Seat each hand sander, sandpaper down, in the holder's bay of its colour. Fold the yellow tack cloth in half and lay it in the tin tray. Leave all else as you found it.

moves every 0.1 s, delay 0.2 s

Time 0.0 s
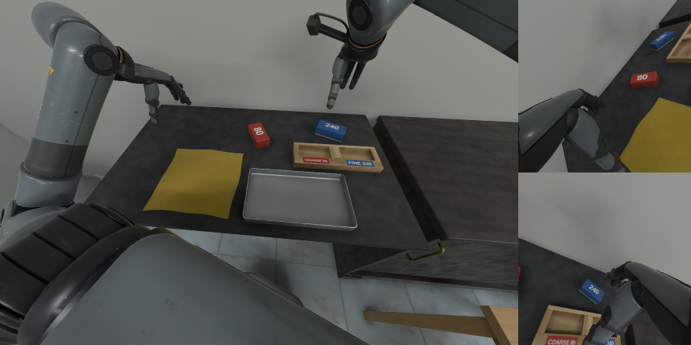C553 R550557357501600500544500590096t517487622i529606624m506607625r482607621e595523266 L436569356500600501456500410096t517513622i529394623m506393625r482393621e389582278

hold
B499500504
B498500515
B495500530
L498500499 B493500545
R496499500 B491500557
L497500499 B490499565
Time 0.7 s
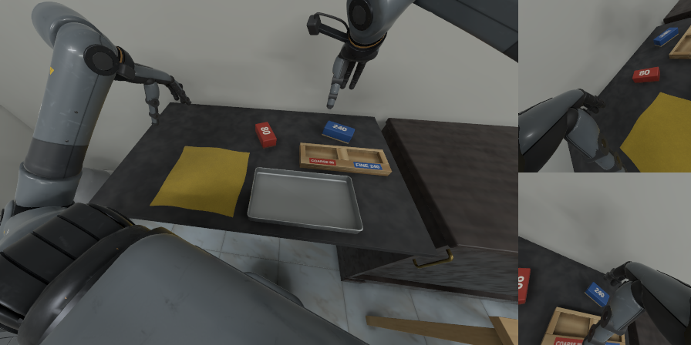C553 R550557357500600500544500590096t517487622i529606624m506607625r482607621e596523264 L435569355499600501456500410096t517513622i529394623m506393625r482393621e391582280

B489499571
B488499573
B488499572
B489499568
B490499562
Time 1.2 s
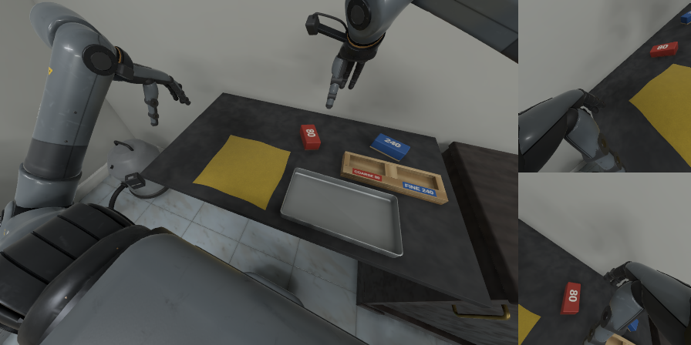C553 R550557357501600500544500590096t517487622i529606624m506607625r482607621e596523264 L435569356500600501456500410096t517513622i529394623m506393625r482393621e392582281

B492499552
B494500539
L502499500 B496500525
R503500499 B498500511
L503500501
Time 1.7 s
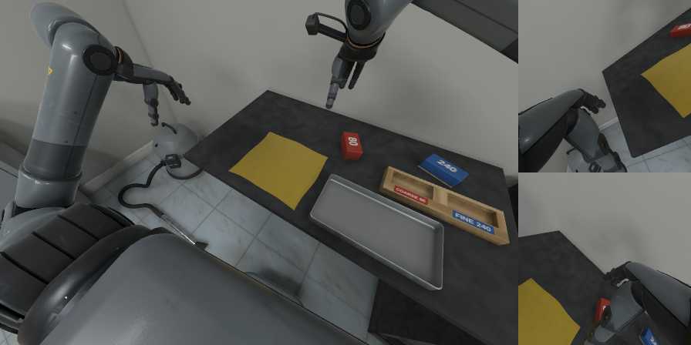C553 R550557357501600500544500590096t517487622i529606624m506607625r482607621e595522266 L435569356500600501456501410096t517513622i529394623m506393625r482393621e390582278

hold
L501500500
hold
hold
R507507501500507500500t500504501i500496501m500496500r500496500
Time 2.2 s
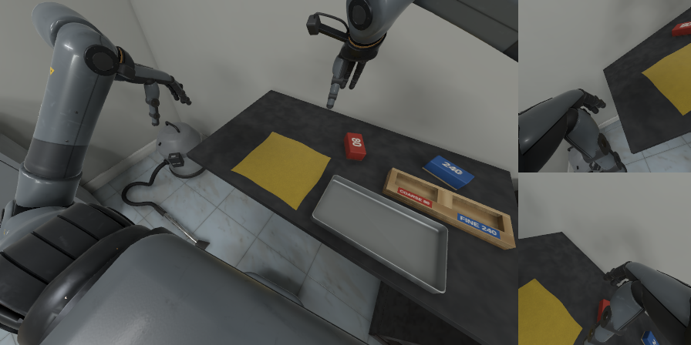C553 R550557357501600500544500590096t517487622i529606624m506607625r482607621e595522266 L436569356500600501456500410096t517513622i529394623m506393625r482393621e390582278

R515514503500514500500t500509502i499491501m500490500r501490500
R518518504500516500500t500511501m500488500r501488500
R518519504500517500500i499495500m500495500r500496500
R518518504500518500500t500503500r500496500
R518518503500518500500t500508501i499493501m500497500
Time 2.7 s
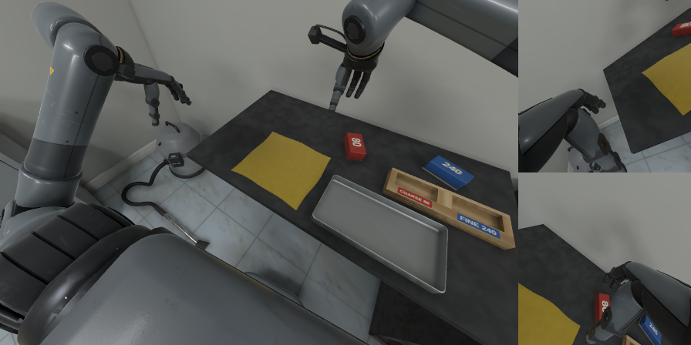C553 R557564358500600500564500577082t517498624i528597625m506596625r483596621e594524267 L436569356500600501456500410096t517513622i529394623m506393625r482393621e389582278

R518518504500517500500t500501500i500497500m500498500r500498500
R519519504500517500500t500507500i500497500r500499500
R518518504500517500500t500497500i500501500m500499500
R519518503500518499500t500497500i500501500
R518518503500518499500
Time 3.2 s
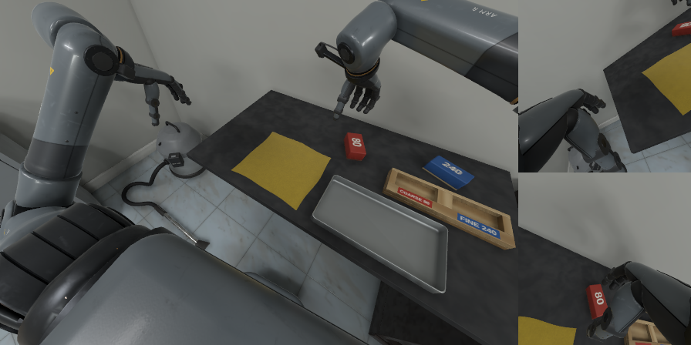C553 R567574360500600499586501552074t517503624i528593625m506595625r483594621e591528270 L436569356500600501456500410096t517513622i529394623m506393625r482393621e389582278

R518518504500517500500
R518518504500517500500
R519518503501518500500
R518519504501517500500
R518519504500517500500
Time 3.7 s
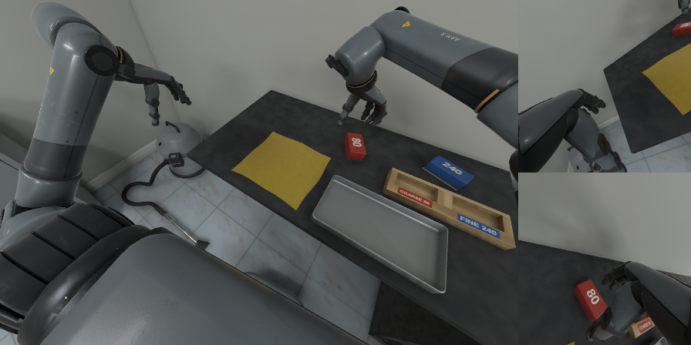C553 R579585363500600500599500516078t517500624i528593625m506594625r483594621e586533274 L436569356500600501456500410096t517513622i529394623m506393625r482393621e389582278

R518518504500517500500
R518518504500517500500
R516516503500516499500
R513513503500513499500
R508507501500507500500
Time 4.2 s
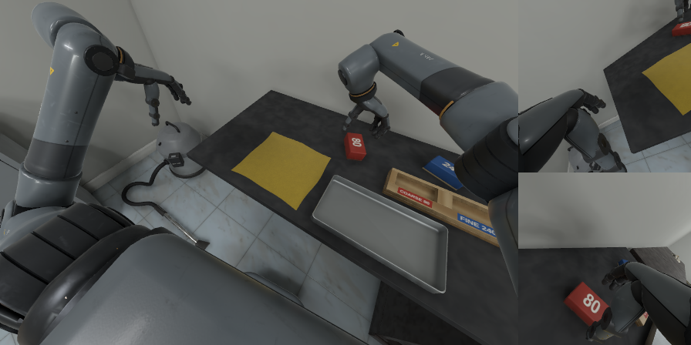C553 R588595365500600500599500485078t517500624i528593625m506594625r483594621e576539280 L436569356500600501456500410096t517513622i529394623m506393625r482393621e389582278

hold
hold
R500500500
hold
R500501501t500501500i500498500m500497500r500497500
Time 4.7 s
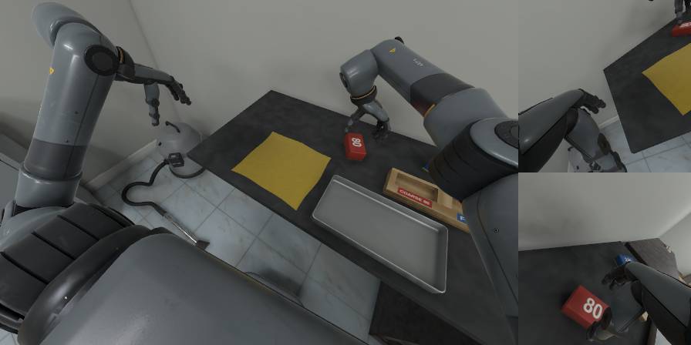C553 R589596365500600500598500481078t517500624i528593625m506594625r483594621e572541281 L436569356500600501456500410096t517513622i529394623m506393625r482393621e389582278

R502508501500500499500t500504500i500496500m500495500r500495500
R504516501m500495500
R504520502t500504500i500496500m500495500r500495500
R503520501t500503500i500496500m500495500r500495500
R501519501501500500500t500503500i500496500m500495500r500495500
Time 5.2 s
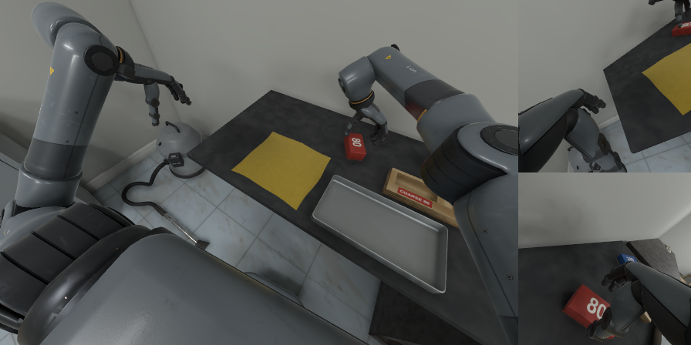C553 R590602365500600500598500481069t517503624i527589625m506589625r484589621e570544282 L436569356500600501456500410096t517513622i529394623m506393625r482393621e389582278

R500516500t500503500i500496500m500495500r500495500
R500509500t500503500i500496500m500495500r500495500
Rt500503500i500496500m500495500r500495500
Rt500504500i500496500m500495500r500495500
Ri500495500m500495500r500495500
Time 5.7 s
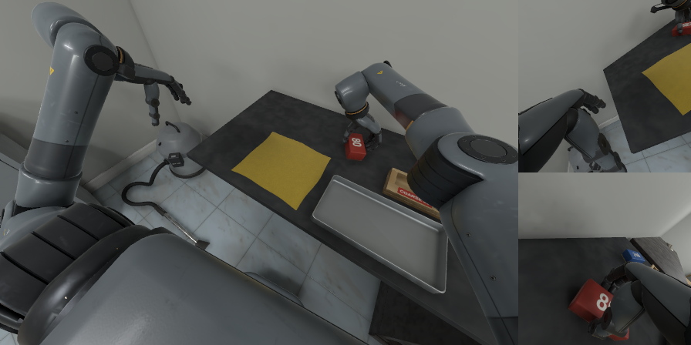C553 R591609366500600500598500481058t517507624i527583625m506581625r484581621e569547282 L436569356500600501456500410096t517513622i529394623m506393625r482393621e389582278

Rt499504500i500495500m500495500r500495500
Rt499499500i500495500m500499500r500495500
Ri500495500m500501500r500501500
Ri500498500r500501500
Rt501515499i500494499m500495499r500498500
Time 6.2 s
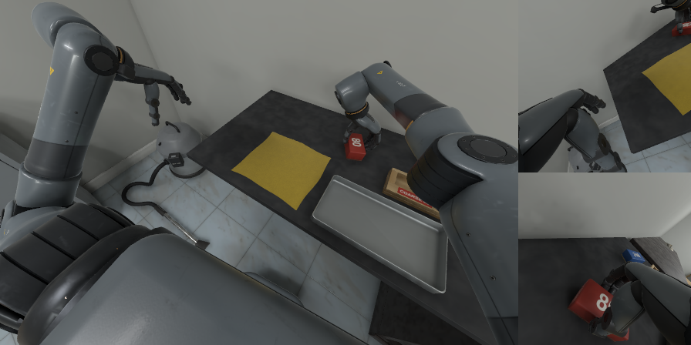C553 R591609366500600500598500481053t517507624i526577625m506578625r485576621e569547282 L436569356500600501456500410096t517513622i529394623m506393625r482393621e389582278

Rt502530495i499487497m500490497r500496499
Rt503540491i498480495m500487497r500494499
Rm500489497
R500497499t503540490i498477494m500486497
R500485499
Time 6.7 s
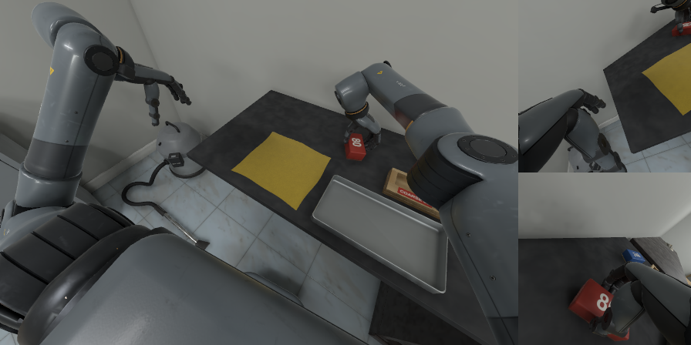C553 R591609366500600500598500481049t517511624i526576625m506576624r485576621e569547282 L436569356500600501456500410096t517513622i529394623m506393625r482393621e389582278

R502472499
R505465493500498500500
R508468486500495500500
R512477481500490500500
R514488478500485500500
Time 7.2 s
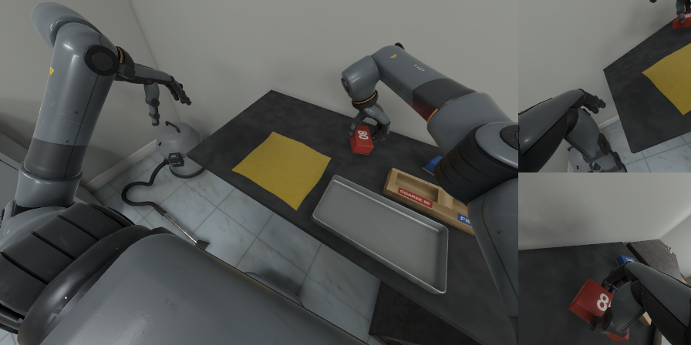C553 R593594362501600501599499487048t517511624i526576625m506576625r485576621e580539278 L436569356500600501456500410096t517513622i529394623m506393625r482393621e390582278

R515495476499483500500e546494468
R514498476499482501500
R514499476499482501500
R514500475500482500500
R515500476500482500500
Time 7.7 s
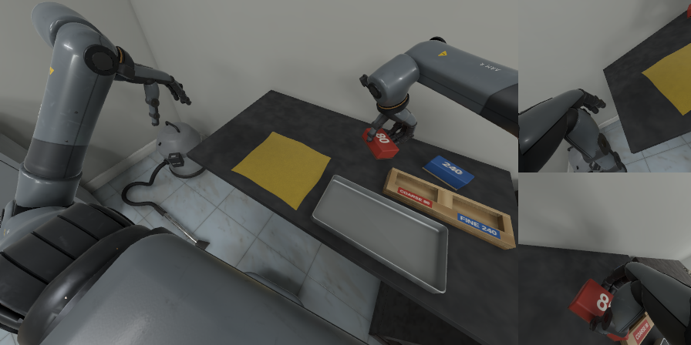C553 R600592350501600500599499517048t517511624i526576625m506576625r485576621e603535261 L436569356500600501456500410096t517513622i529394623m506393625r482393621e389582278

R515499476499483500500
R514499476499483500500
R514499476500482501500
R515499476500482501500
R515499476500483500500
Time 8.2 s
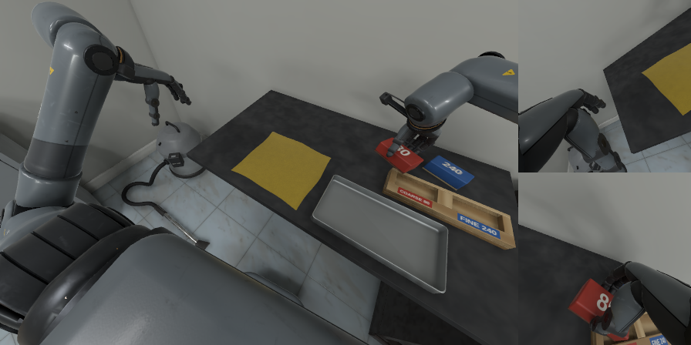C553 R609592337501600500587499549048t517511624i526576625m506576625r485576621e617533241 L436569356500600501456500410096t517513622i529394623m506393625r482393621e390582278

R515500476500483500500
R514500476500482500500
R515501476500482500500
R514505477500484500500
R511512483500490500500
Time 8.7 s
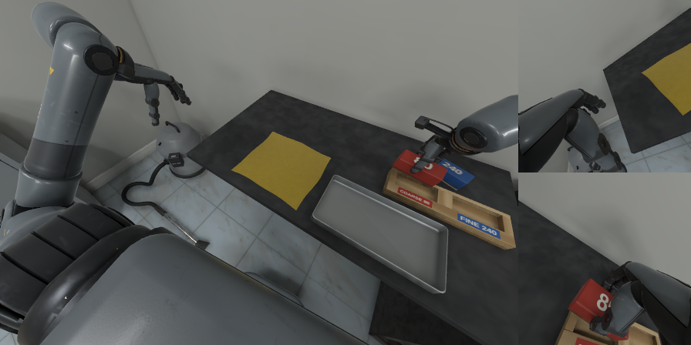C553 R618593322501600501563499577048t517511624i526576625m506576625r485576621e623531219 L436569356500600501456500410096t517513622i529394623m506393625r482393621e389582278

R506517490500495501500
R503512496
hold
Rt505539490
hold
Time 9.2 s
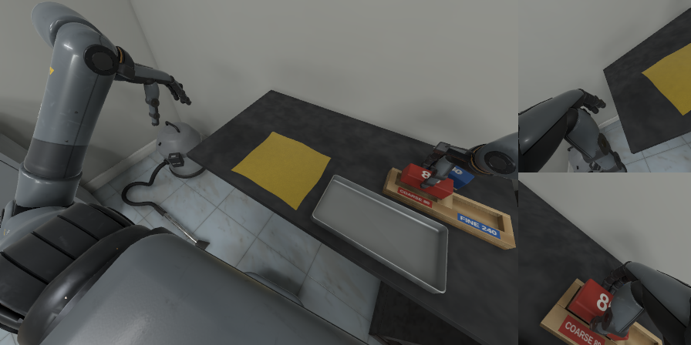C553 R620598318500600501557499582048t517511624i526576625m506576625r485576621e623532212 L436569356500600501456500410096t517513622i529394623m506393625r482393621e389582278

hold
R500501502499500499500
R501503503
R502504504
R502504502
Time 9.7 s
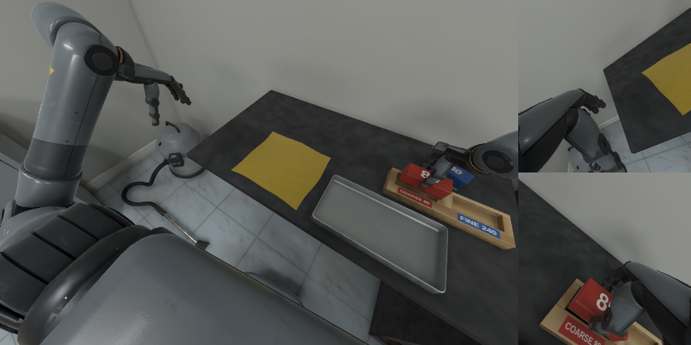C553 R620599319501600500557500582048t518511624i526576625m506576625r485576621e623533213 L436569356500600501456500410096t517513622i529394623m506393625r482393621e389582278

R500504500
R500505500
R500506500t502539490r500495499
R500505500
R499505500
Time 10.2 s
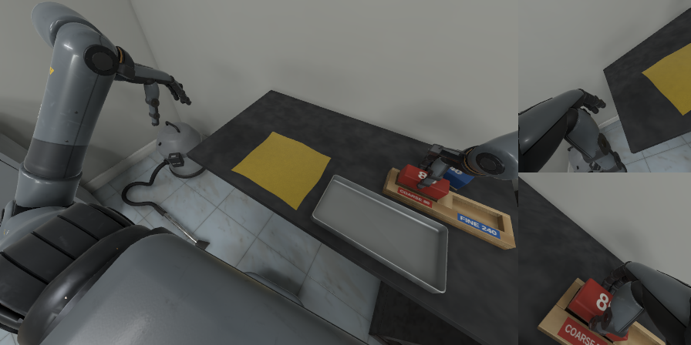C553 R621602320501600500558500582048t518511624i526576625m506576625r485576621e624534214 L436569356500600501456500410096t517513622i529394623m506393625r482393621e389582278

R499505500
R500505500
R500505500
R500505499
R500505499
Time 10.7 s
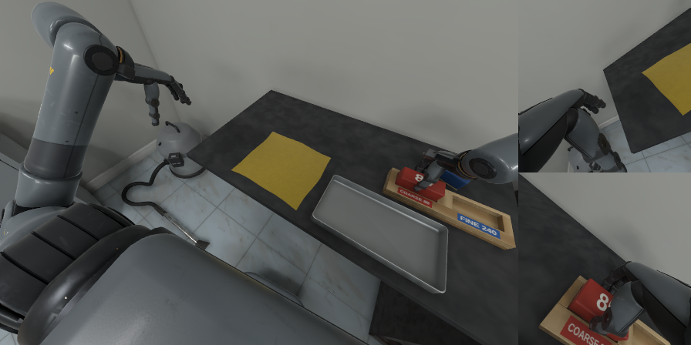C553 R621605320501600500557500582048t517511624i526576625m506576625r485576621e624535215 L436569356500600501456500410096t517513622i529394623m506393625r482393621e389582278

R500505500
R500499500
hold
hold
hold
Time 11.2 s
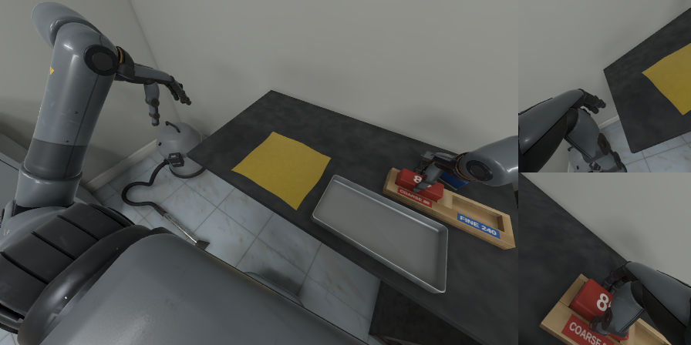C553 R621606320501600500557500582048t517511624i526576625m506576625r485576621e624535215 L436569356500600501456500410096t517513622i529394623m506393625r482393621e389582278

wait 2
R500500500t502534493i499481496m500488497
R500501500t501515499i499492499m500495499r500498500
Rt500499500i500501500m500501500r500501500
Rt500499500i500501500
R500501499499500500500t500499500i500502500m500502500r500502500
Rt500499500i500502500m500502500r500502500
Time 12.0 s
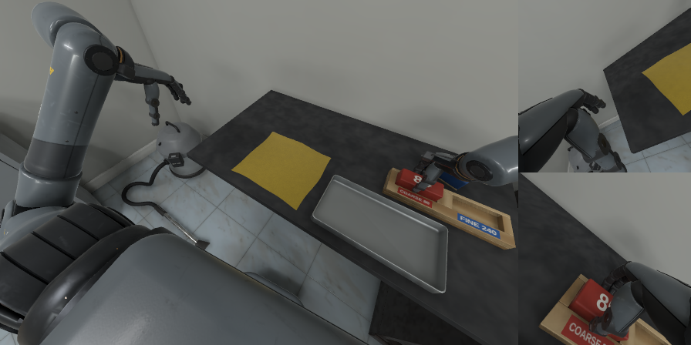C553 R621606320501600500557500582052t517508624i526578625m506577625r485577621e624535215 L436569356500600501456500410096t517513622i529394623m506393625r482393621e390582278

Rt500497500i500504500m500505500r500505500
Rt500494500i501510500m500510500r499510500
Rt500491500i501514500m500514500r499514500
R500497500r499512500
R500486500t500496500
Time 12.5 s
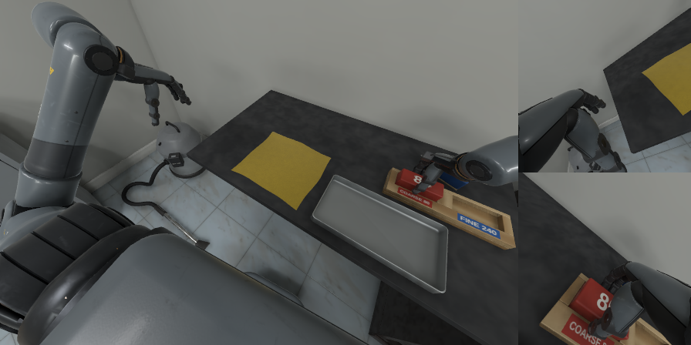C553 R621606320501600499557500582068t517503624i527588625m506588625r484587621e624535215 L436569356500600501456500410096t517513622i529394623m506393625r482393621e389582278

R501475501
R506469503500501500500
R515472506500503500500t500501500
R528484512501508500500
R539499516500513500500
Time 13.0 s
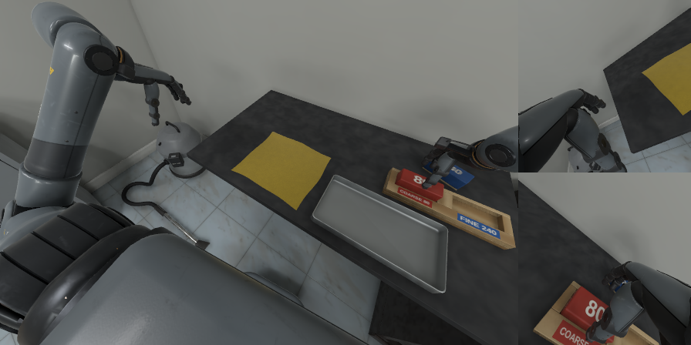C553 R624594321501600499559500581078t517499624i528593625m506593625r483594621e624532215 L436569356500600501456500410096t517513622i529394623m506393625r482393621e390582278

R544505518500515500500
R544506518501516500500
R542506517501515500500
R538505515500513500500
R531504512500511499500
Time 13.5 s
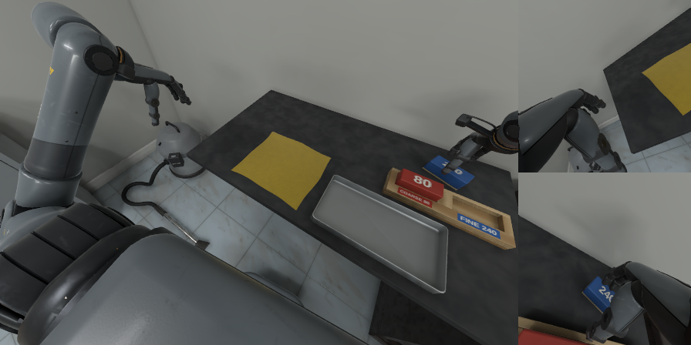C553 R646595330500600500579500562077t517500624i528593625m506594625r483594621e622536226 L436569356500600501456500410096t517513622i529394623m506393625r482393621e389582278

R522503509501508499500
R511501504
R503500501
hold
hold
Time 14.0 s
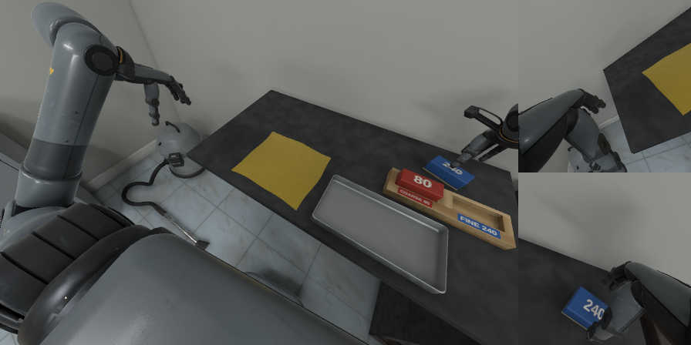C553 R656596334500600500585500552077t517500624i528593625m506594625r483594621e621539234 L436569356500600501456500410096t517513622i529394623m506393625r482393621e389582278

R501508501t500502500i500497500m500497500r500497500
R502517501t500504500i500495500m500495500r500496500
R502521501r500496500
R502521500t500503500i500495500m500495500r500496500
R501518500t500503500i500495500m500495500r500496500
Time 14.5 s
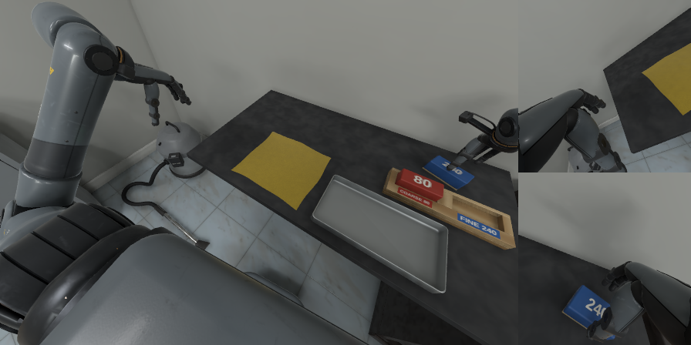C553 R657604335500600500585500552069t517503624i527589625m506589625r484590621e621541235 L436569356500600501456500410096t517513622i529394623m506393625r482393621e389582278

R500516500t500503500i500495500m500495500r500495500
R500509500500501500500t500503500i500495500m500495500r500495500
Rt500503500i500495500m500495500r500495500
Rt500503500i500495500m500495500r500495500
Rt500504500i500495500m500495500r500495500
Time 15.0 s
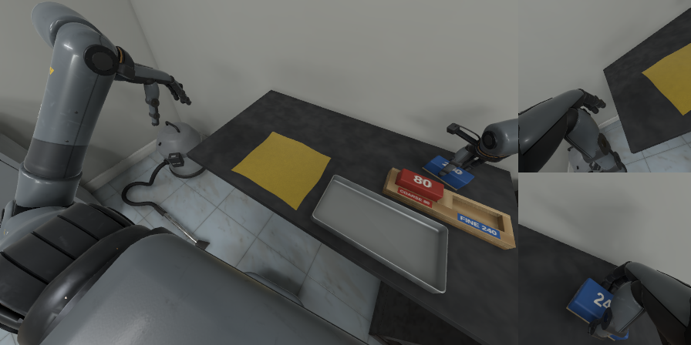C553 R657609335500600500586500552059t517507624i527582625m506582625r484584621e620543235 L436569356500600501456500410096t517513622i529394623m506393625r482393621e389582278

Ri500495500m500494500r500495500
R500500500t500499500i500495500m500494500r500495500
Rt500505500i500497500m500498499r501493500
Rt501521497i499491498m500496498
Rt502537493i499484496m500493497
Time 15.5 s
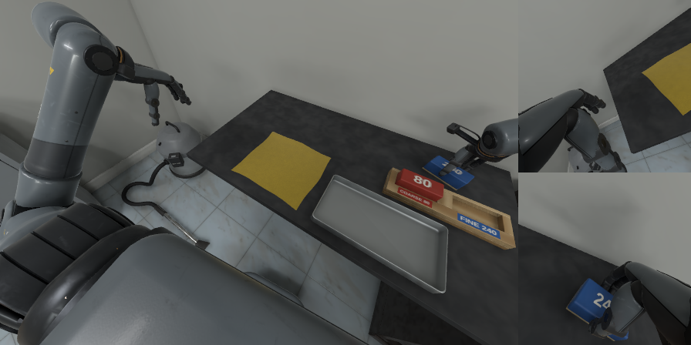C553 R657609335500600500586500552052t517507624i526576625m506576625r485576621e620543236 L436569356500600501456500410096t517513622i529394623m506393625r482393621e389582278

Rt503540491i499481496m500490498r500494499
Rt502540490i498478495m500487497
Rr501493498
R500497500
R500486499t503540490
R500473498
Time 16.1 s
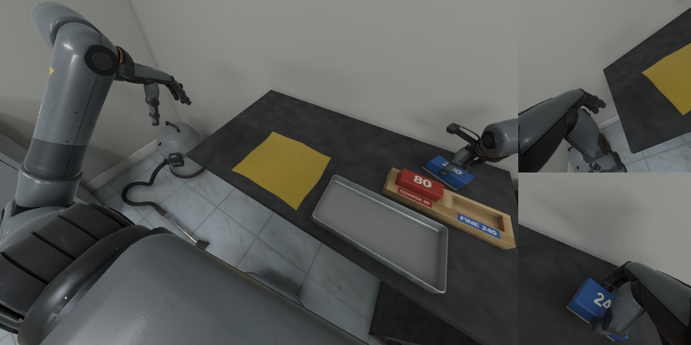C553 R657609335500600500586500552049t517511624i526576625m506576625r485576621e620543236 L436569356500600501456500410096t517513622i529394623m506393625r482393621e389582278

R499465491500498500500
R497465482500496500500
R496475469500491500500
R495488457500486500500
R495496452500483500500
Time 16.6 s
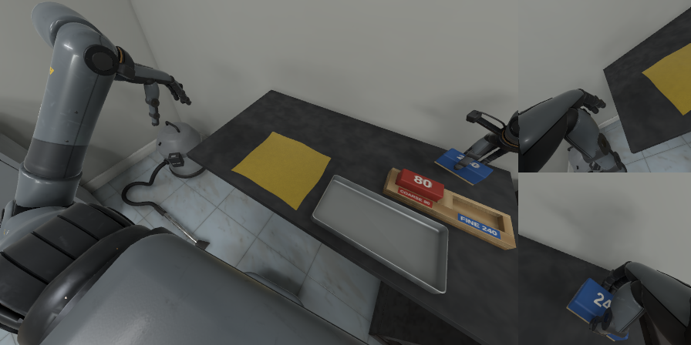C553 R656594329500600501583499556049t517511624i526576625m506576625r485576621e623536224 L436569356500600501456500410096t517513622i529394623m506393625r482393621e390582277

R494499451499483500500
R494502453499483500500
R494506458500485501500
R496513471500491501500
R499518485
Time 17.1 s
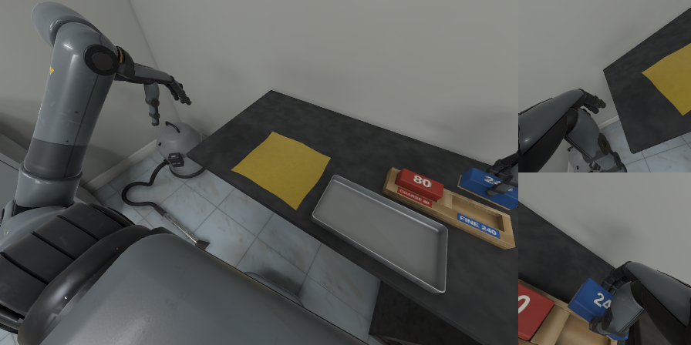C553 R653593304501600500562499578049t517511624i526576625m506576625r485576621e622531196 L436569356500600501456500410096t517513622i529394623m506393625r482393621e389582278

R500513495500499501500
R500505499
hold
hold
R499501500499500501500
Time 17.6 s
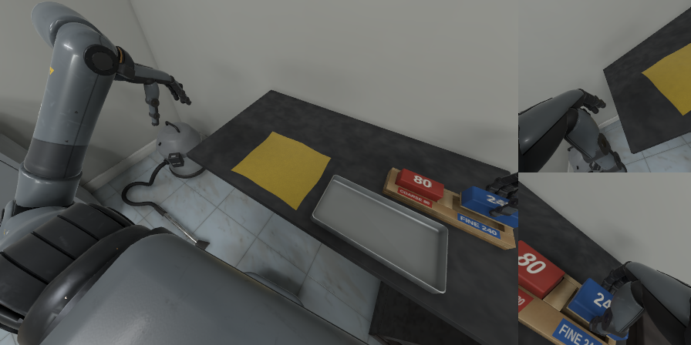C553 R652599297500600500558500582049t517511624i526576625m506576625r485576621e621530193 L436569356500600501456500410096t517513622i529394623m506393625r482393621e389582278

R498503500498499502500
R497504500498498502500
R498504499
R500505499
R500505500
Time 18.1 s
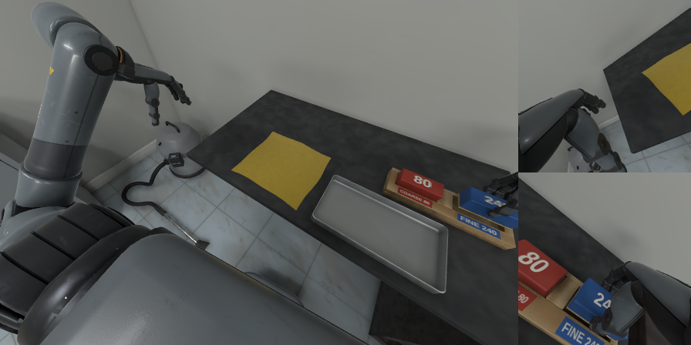C553 R651600297498600498556503583049t517511624i526576625m506576625r485576621e621531194 L436569356500600501456500410096t517513622i529394623m506393625r482393621e389582278

R500505500
R500505500
R500505500
R500505500
R500499500
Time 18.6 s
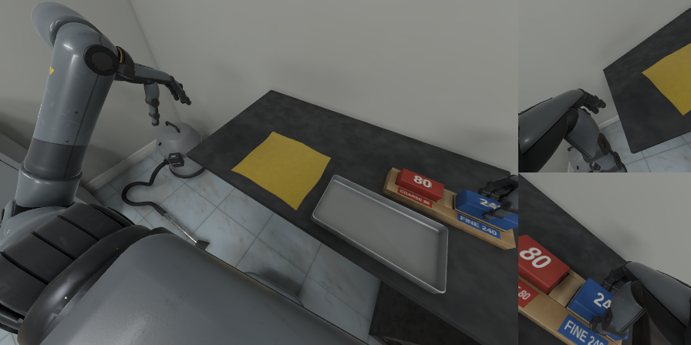C553 R652603297498600498556503583049t517511624i526576625m506576624r485576621e621532195 L436569356500600501456500410096t517513622i529394623m506393625r482393621e389582278

hold
hold
hold
hold
hold
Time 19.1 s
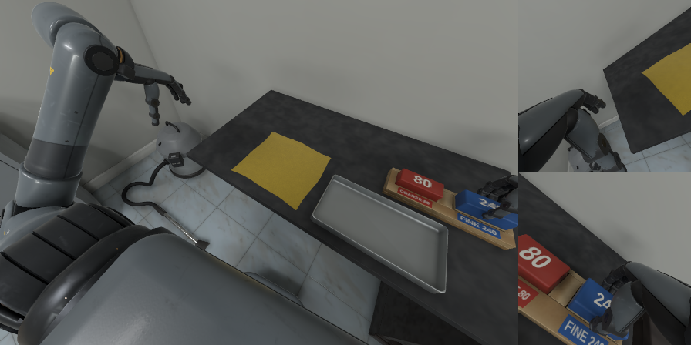C553 R651603297498600498556503583048t517511624i526576625m506576625r485576621e621532195 L436569356500600501456500410096t517513622i529394623m506393625r482393621e389582278

R500495499
R500490499
hold
R500497500
hold
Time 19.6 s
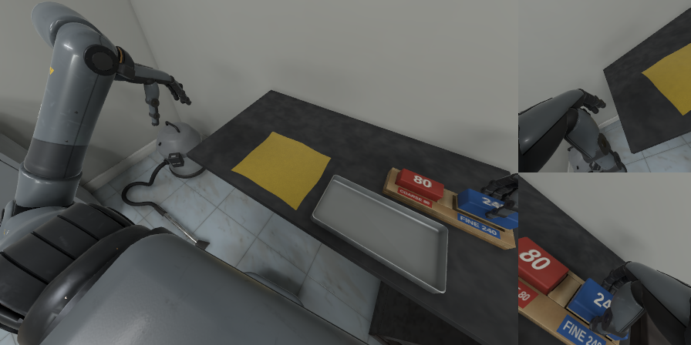C553 R652600297498600498556503583048t517511624i526576625m506576625r485576621e621531194 L436569356500600501456500410096t517513622i529394623m506393625r482393621e390582278

hold
hold
R500501501
R500503502501501499500
R501505502
R500505501501500500500
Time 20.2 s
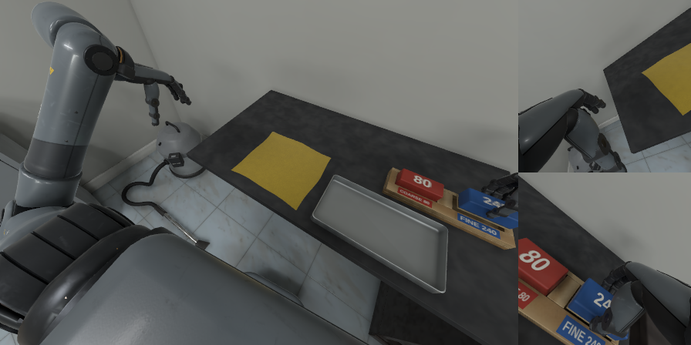C553 R652601298498600498556502583048t517511624i526576625m506576625r485576621e621532194 L436569356500600501456500410096t517513622i529394623m506393625r482393621e389582278

R500505500
R500505499
R500505500
R500505500
R500506500
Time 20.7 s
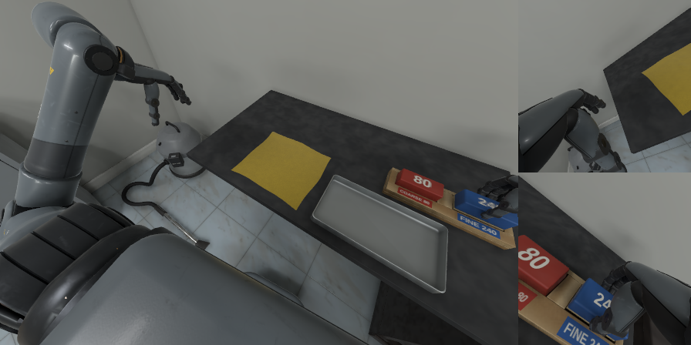C553 R652604298498600500557501582049t517511624i526576625m506576625r485576621e622532195 L436569356500600501456500410096t517513622i529394623m506393625r482393621e389582278

R500506500
R499505500
R500503500
R500499500
hold
